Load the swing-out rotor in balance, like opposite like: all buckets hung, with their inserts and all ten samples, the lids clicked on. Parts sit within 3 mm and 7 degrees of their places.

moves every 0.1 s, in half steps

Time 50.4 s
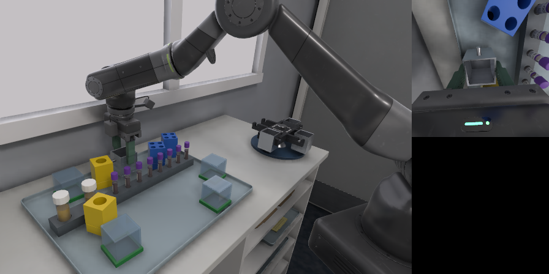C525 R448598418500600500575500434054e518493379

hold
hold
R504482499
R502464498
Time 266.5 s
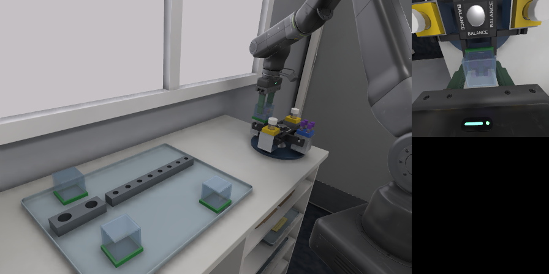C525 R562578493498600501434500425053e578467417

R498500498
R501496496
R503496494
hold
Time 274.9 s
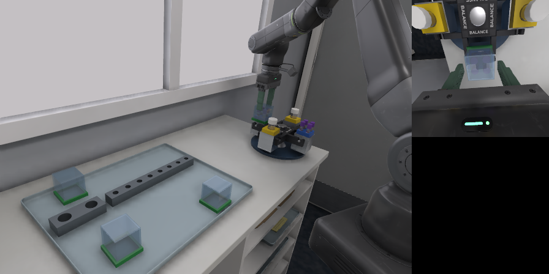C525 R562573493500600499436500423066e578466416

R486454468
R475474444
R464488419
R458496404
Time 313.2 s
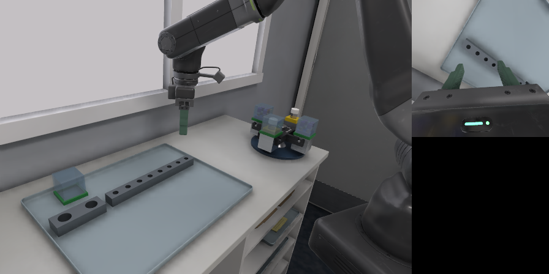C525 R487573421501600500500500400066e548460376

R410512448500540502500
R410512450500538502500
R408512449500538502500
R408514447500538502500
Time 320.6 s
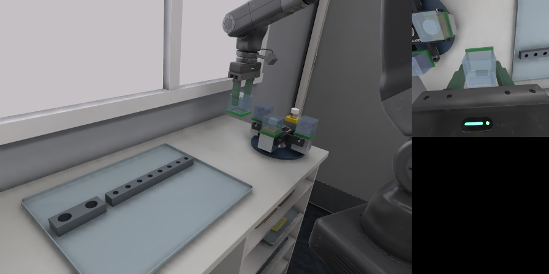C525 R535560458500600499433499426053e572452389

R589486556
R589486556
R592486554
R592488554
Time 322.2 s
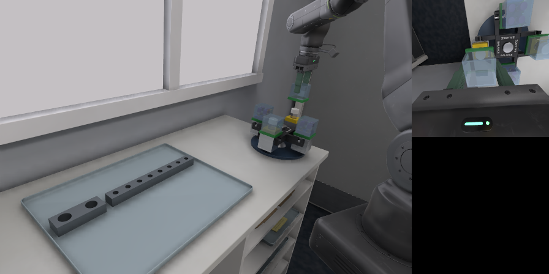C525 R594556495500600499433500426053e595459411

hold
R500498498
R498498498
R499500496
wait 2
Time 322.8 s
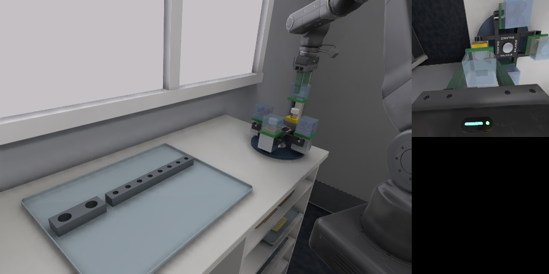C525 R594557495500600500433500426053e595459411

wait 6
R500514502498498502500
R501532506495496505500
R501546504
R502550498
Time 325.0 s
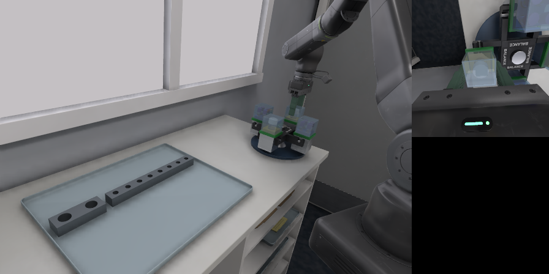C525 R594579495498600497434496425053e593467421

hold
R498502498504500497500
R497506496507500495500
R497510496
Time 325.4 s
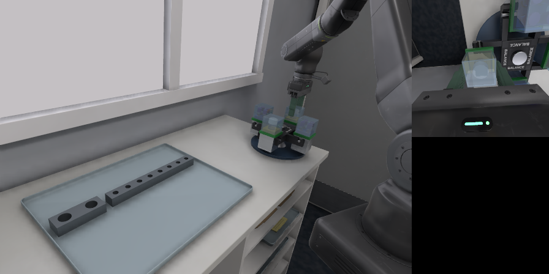C525 R594579495500600500434500425053e593466420

R499518496
R500526498
R500532498
R500532498
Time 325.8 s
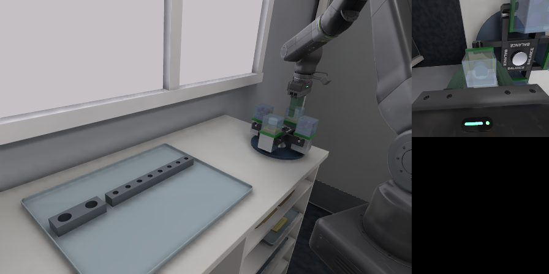C525 R594580495500600500434500425053e592467421

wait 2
R500520498
R500508498
R498500498
R498492498
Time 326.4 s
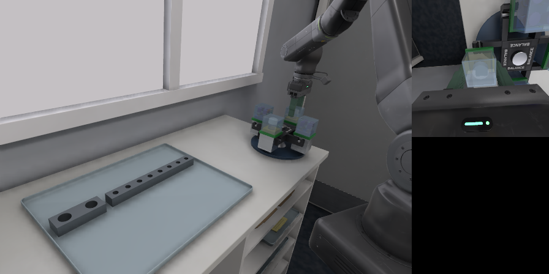C525 R594580495500600500434500425053e592466420

R498490498
hold
hold
hold
R500498498
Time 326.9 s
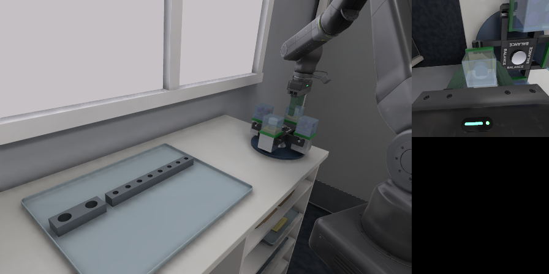C525 R593579495500600500434500425053e592466420

R500502498502500498500
hold
R500502498500498500500
R500500498500496500500
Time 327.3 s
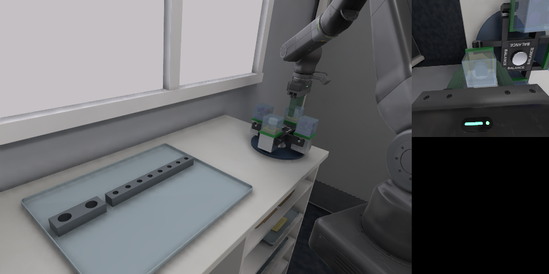C525 R593580495500600500435501424053e592466420

hold
hold
R500500498500498500513
hold
hold
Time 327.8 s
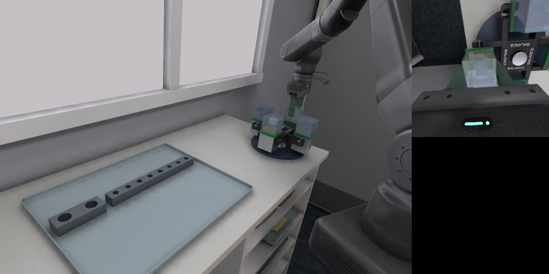C525 R593580495500600500435500424053e592466420

hold
hold
hold
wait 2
R500484498
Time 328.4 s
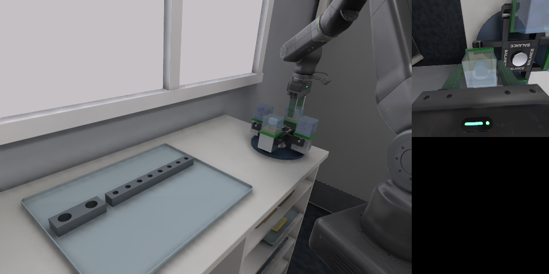C525 R593580495500600500436501423066e592466420

R500468498
R499452496
R497444492
R491438479
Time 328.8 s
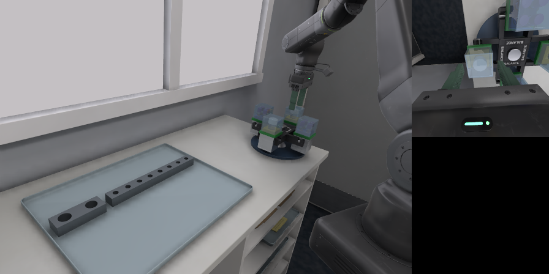C525 R593571495500600501436501423066e593462416

R483436461
R475430446
R472426440
R472432440
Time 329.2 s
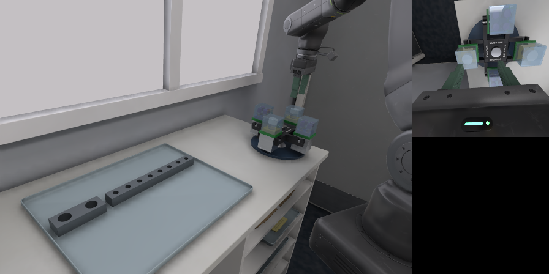C525 R588556485501600501436501423066e593454402

R475444444
R479464457
R486480470498500502500
R492492483
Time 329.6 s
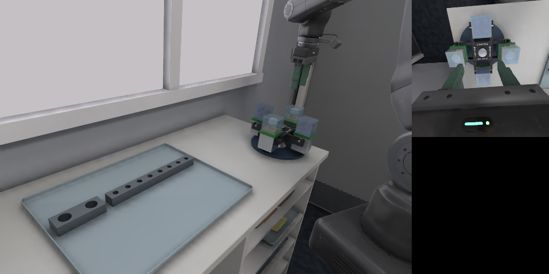C525 R584548475500600500436500423066e593449392

hold
hold
hold
hold
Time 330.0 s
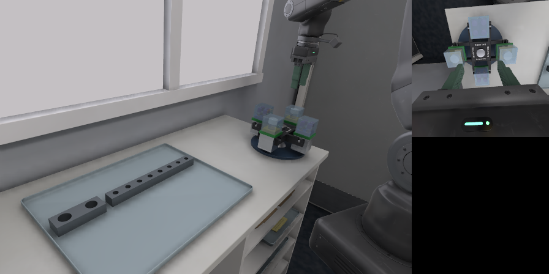C525 R583547475500600500436500423066e593449392

hold
hold
hold
hold
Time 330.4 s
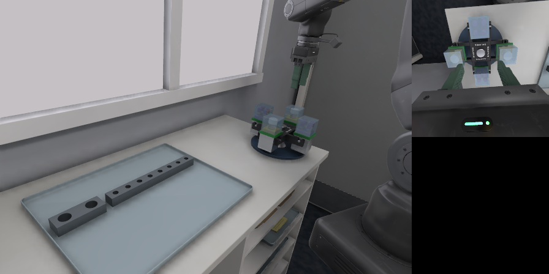C525 R583547475500600500436500423066e593449392

done
